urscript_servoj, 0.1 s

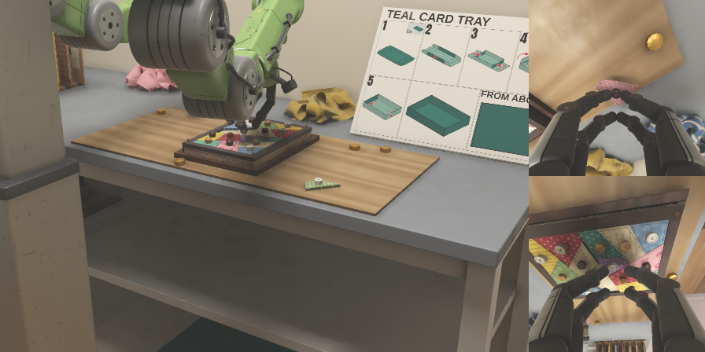R joints -16 -7 47 72 151 132 -22, 489 -2 75, 3 33 -94, -100 9 0, 21, tips 18 -18 146, 18 18 147, -18 18 147, -18 -18 147. L joints 7 29 22 52 147 117 8, 651 240 54, 13 -9 -99, 59 81 1, 10, tips 18 12 147, 18 -15 146, -18 -7 146, -18 7 146. Torso joints 734. Base. Camera -603 -763 476, 78 51 -37, 55 -84 0
servoj([-0.2717, -0.1187, 0.8228, 1.2624, 2.6319, 2.2982, -0.3764]) # right
rq_move(213) # right
set_thumb([0.018, -0.018, 0.146]) # right
set_index([0.018, 0.018, 0.147]) # right
set_middle([-0.018, 0.018, 0.147]) # right
set_ring([-0.018, -0.018, 0.147]) # right
servoj([0.1199, 0.4998, 0.3764, 0.9152, 2.5599, 2.0488, 0.1439]) # left
rq_move(234) # left
set_thumb([0.018, 0.012, 0.147]) # left
set_index([0.018, -0.015, 0.146]) # left
set_middle([-0.018, -0.007, 0.146]) # left
set_ring([-0.018, 0.007, 0.146]) # left
set_torso([0.734])
set_base([0.000, 0.000, 0.0000])

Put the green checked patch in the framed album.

servoj([-0.2363, -0.2078, 0.8204, 1.3918, 2.6185, 2.2630, -0.1566]) # right
set_thumb([0.018, -0.019, 0.146]) # right
set_middle([-0.018, 0.019, 0.146]) # right
set_ring([-0.018, -0.019, 0.147]) # right
servoj([0.0675, 0.4240, 0.4496, 0.9908, 2.4924, 2.1485, 0.1831]) # left
rq_move(255) # left
set_thumb([0.018, 0.008, 0.145]) # left
set_index([0.018, -0.010, 0.145]) # left
set_middle([-0.018, -0.005, 0.145]) # left
set_ring([-0.018, 0.005, 0.145]) # left
set_base([0.000, 0.000, -0.0001])
